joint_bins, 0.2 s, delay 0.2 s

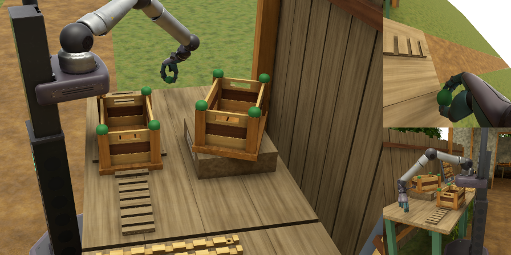R joints -32 77 -20 60 -116 -68 47, 537 309 70, 0 1 -100, -50 87 0, 33, tips 15 24 124, 24 72 125, 6 71 125, -10 42 57, -22 41 51. Torso joints 822. Base. Camera -212 -1546 977, 36 78 -51, 91 -42 1

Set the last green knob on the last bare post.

128 128 128 129 128 128 128 47 128 128 128 128 128 128 128 128 128 128 128 128 128 128 128 128 128 128 128
